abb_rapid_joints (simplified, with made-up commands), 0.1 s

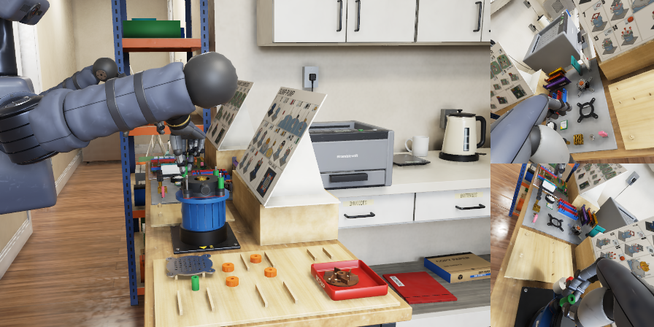R joints 109 39 -102 125 73 -55 51, 450 -29 187, 1 1 -100, 73 68 2, 6, tips 14 37 124, 24 57 125, 6 58 125, -11 43 56, -22 42 51. L joints 66 71 -41 126 70 -91 47, 472 305 240, 0 0 -100, -100 0 0, 96, tips 15 12 123, 21 -106 124, 4 -106 125, -13 -107 122, -28 -104 102. Torso joints 636. Base. Camera -62 -1149 446, 52 83 -20, 85 -53 -1
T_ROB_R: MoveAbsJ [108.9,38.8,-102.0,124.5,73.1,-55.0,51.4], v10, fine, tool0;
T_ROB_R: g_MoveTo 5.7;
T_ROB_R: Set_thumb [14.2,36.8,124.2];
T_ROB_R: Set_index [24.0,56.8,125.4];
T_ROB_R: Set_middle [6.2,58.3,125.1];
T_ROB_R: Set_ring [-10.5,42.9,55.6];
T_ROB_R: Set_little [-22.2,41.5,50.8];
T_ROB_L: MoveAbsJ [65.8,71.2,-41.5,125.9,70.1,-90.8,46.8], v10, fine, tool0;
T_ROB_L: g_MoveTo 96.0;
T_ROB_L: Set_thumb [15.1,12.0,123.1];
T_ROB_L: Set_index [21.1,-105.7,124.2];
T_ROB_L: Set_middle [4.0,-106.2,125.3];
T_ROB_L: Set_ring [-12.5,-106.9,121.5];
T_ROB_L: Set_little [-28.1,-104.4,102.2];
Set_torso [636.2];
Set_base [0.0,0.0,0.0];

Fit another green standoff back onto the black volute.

T_ROB_R: MoveAbsJ [107.3,38.9,-102.7,125.1,70.4,-54.5,52.5], v80, fine, tool0;
T_ROB_R: g_MoveTo 0.0;
T_ROB_R: Set_thumb [15.4,46.3,121.3];
T_ROB_R: Set_index [22.8,51.5,123.6];
T_ROB_R: Set_middle [6.0,53.8,123.3];
T_ROB_R: Set_ring [-10.7,43.2,55.2];
T_ROB_R: Set_little [-21.7,41.5,51.2];
T_ROB_L: MoveAbsJ [65.8,71.1,-41.5,125.9,70.1,-90.8,46.8], v10, fine, tool0;
